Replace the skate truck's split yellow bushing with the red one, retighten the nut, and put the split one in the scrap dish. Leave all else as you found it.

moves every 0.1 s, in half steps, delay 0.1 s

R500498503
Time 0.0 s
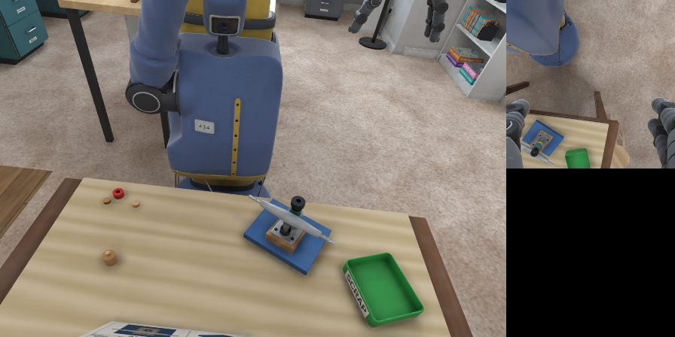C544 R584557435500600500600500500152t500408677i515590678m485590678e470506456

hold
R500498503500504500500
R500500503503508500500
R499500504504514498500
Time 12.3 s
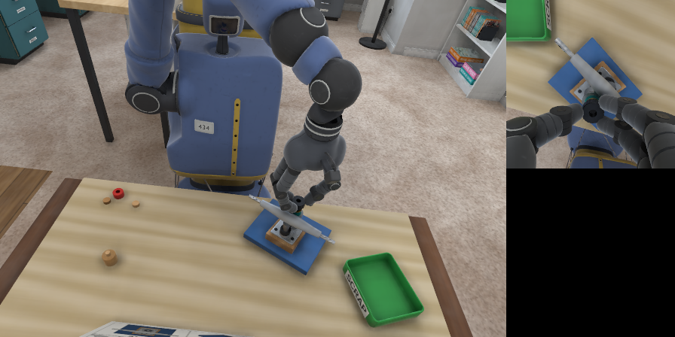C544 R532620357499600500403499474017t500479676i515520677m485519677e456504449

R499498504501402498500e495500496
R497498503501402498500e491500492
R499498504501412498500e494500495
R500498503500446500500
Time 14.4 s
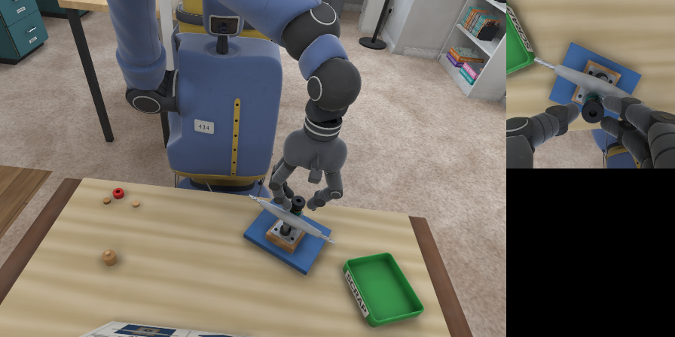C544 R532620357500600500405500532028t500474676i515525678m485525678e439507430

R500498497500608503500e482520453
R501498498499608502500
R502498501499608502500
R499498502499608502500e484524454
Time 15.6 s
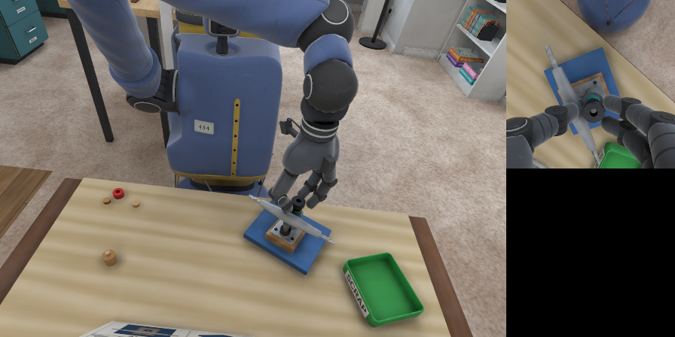C544 R531620356500600500590500544030t500473676i515525678m485525678e427522403

R500500506499594502500
R502498504502596501500t500504500i500495500m500496500e498520472
R502498504502586501500e502504494
R505498504499570502500t500504500m500496500
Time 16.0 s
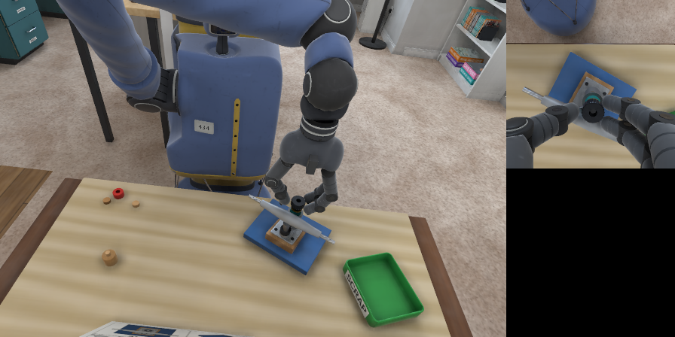C544 R531620357500600500598500478026t500475676i515523678m485524678e426526397

R503498505499544502500t500504500i500500501m500496500
R502500501500522500500t500504500i500501500m500496500
R500500500500508500500t500499500m500499500
R502500501500494500500t500503498i500495498m500498499
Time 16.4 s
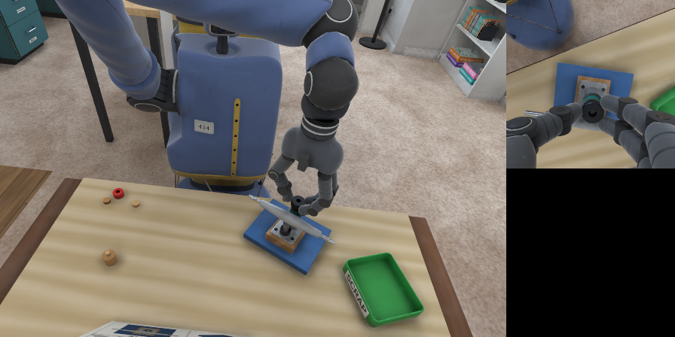C544 R531620357500600500587500451020t500478677i515522678m485520678e426526396

R502498501500456500500t500507497i500491497m500496498
R501498498500418500500t500511496i500490497m500493497
R501498498500398500500m500494498
R501496498500394500500e510476535
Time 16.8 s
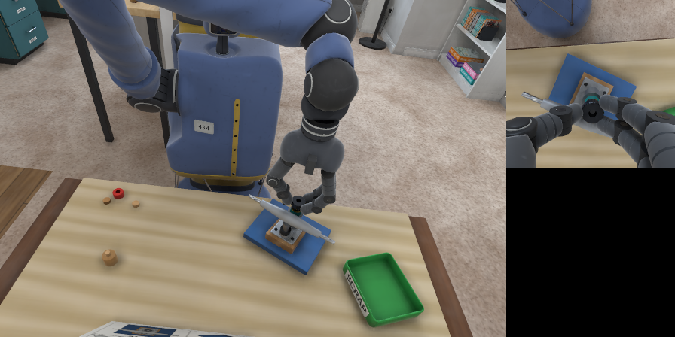C544 R531620357499600500599501489018t500479676i515520678m485519677e426525398

R501496498501394498500t500509497
R503496500501394498500e513474540
R504498498500394500500
R504496501498394499500
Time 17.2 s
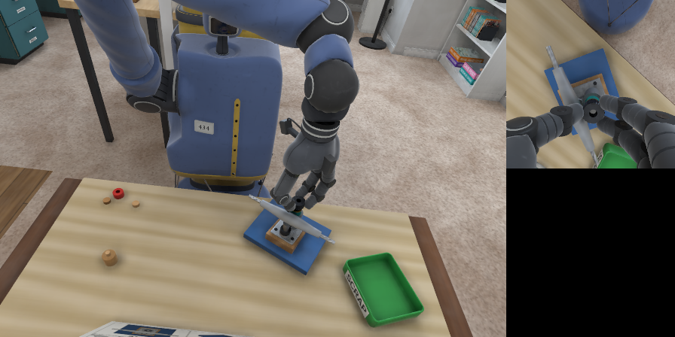C544 R531620356499600501579500562017t500480676i515520678m485519677e429519406

R504496501500394497500e514474541
R504498501501394498500
R504498501500394500500
R504496501498392499500
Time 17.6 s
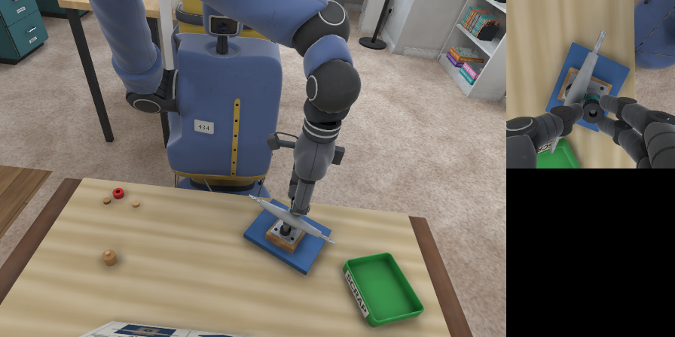C544 R531620356499600500513500599017t500480676i515520678m485519677e433514415

R504496501500392497500e520480544
R503498503501394498500
R505496504501394498500
R503498503501394498500
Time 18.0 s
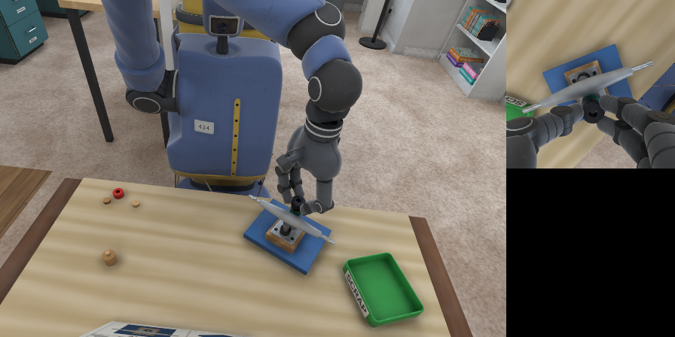C544 R532620356499600500439499580017t500480676i515520678m485519677e437509425

R502498504500394497500
R502496504500394497500e526486546
R502498504500394497500
R502496504500394500500
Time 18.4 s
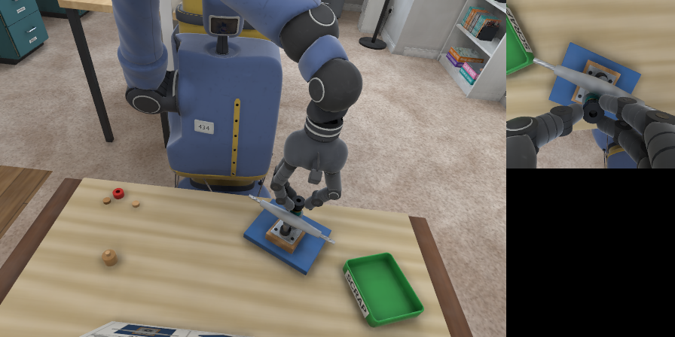C544 R532620357499600500401499514017t500480676i515520678m485519677e443506434

R500496506500394500500
R500498506501394498500
R499496504501394498500
R497496503501394498500
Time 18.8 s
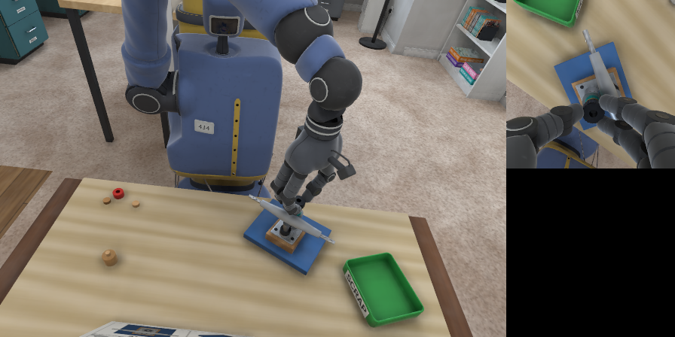C544 R532620357499600500420499441017t500480676i515520678m485519677e449504443

R497496503501398498500
R499498502501402498500
R499496502501404498500e516500512
R499496502501404498500e501500498
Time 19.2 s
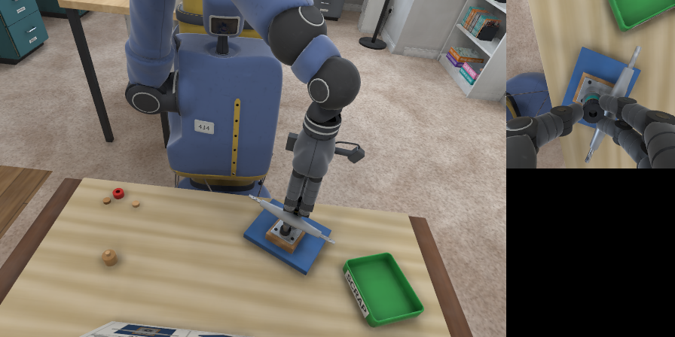C544 R532620358499600500481500402017t500480676i515520678m485519677e456504451

R499498502501428498500e495500493
R500498503500466500500
hold
Rt500505498i500494498m500496499
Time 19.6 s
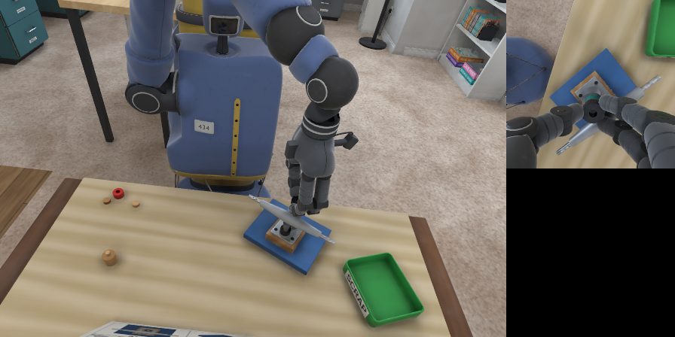C544 R531620358500600500522500403017t500480676i515520678m485519677e456503451

hold
Rt500502499i500497499m500498499
R502498501500502500500t500501500i500500501m500500499e488500487
R502498501500510500500t500499500i500502500m500502500e476500476
R502498501500522500500t500497500i500503500m500503500e469502468
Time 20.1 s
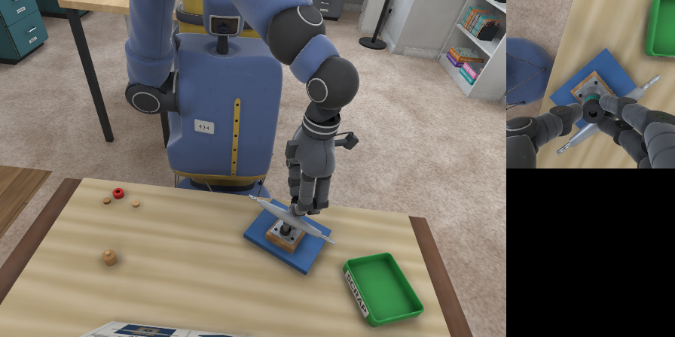C544 R531620358500600500521500402019t500479676i515521678m485520677e456503451

R503498503500544500500t500496499i500504499m500503500e462504459
R503498503499570502500t500497500m500503500
R504498501499588502500i500502500
R506498502499598502500
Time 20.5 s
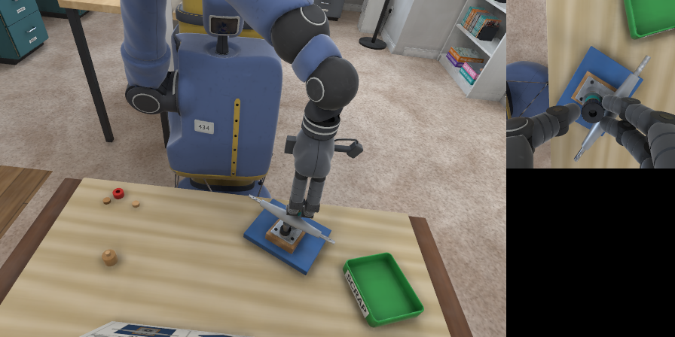C544 R531620358500600500482500402026t500475676i515524677m485524677e448504443

R504498501499604502500t500499500m500501500
R503498500499606502500
R504498498499606502500t500499500
R504498498499606502500
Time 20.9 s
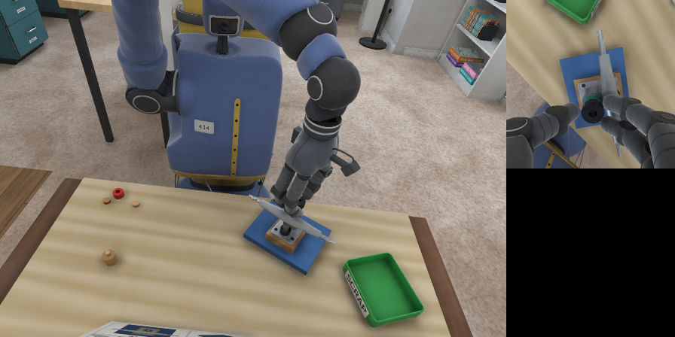C544 R532619357500600500419500441028t500474676i515525678m485525677e442506435

R503498500499604502500m500501501
R503498500499604502500
R503498500500606503500
R503500500500606503500
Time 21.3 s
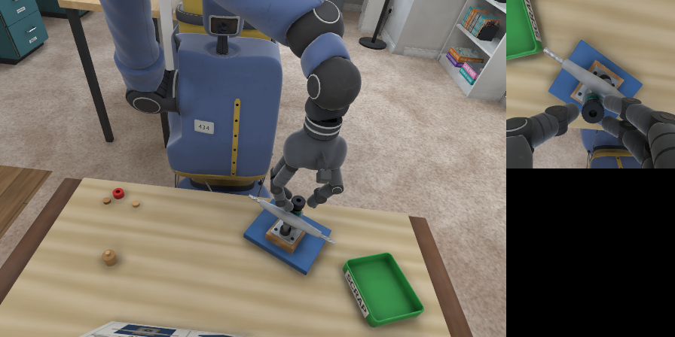C544 R532619357500600500401500514029t500474676i515525678m485526678e436509425

R501500498499604502500
R500498500499604502500e485522456
R500498500499606502500
R500498500500606503500
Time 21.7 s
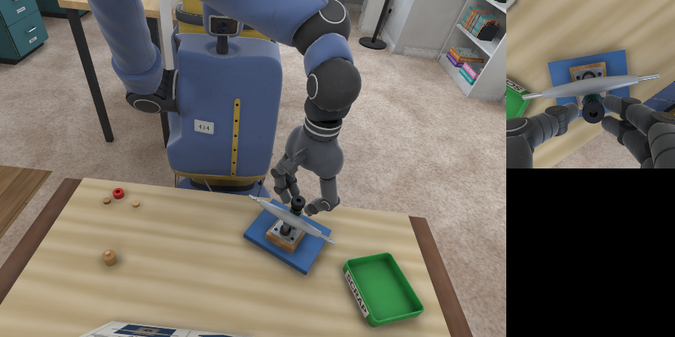C544 R532619356500600500439500579029t500474676i515525678m485526678e432514415

R500500500500606503500e490528457
R500498500499606502500
R500498503499602502500
R499498504499594502500e495516475
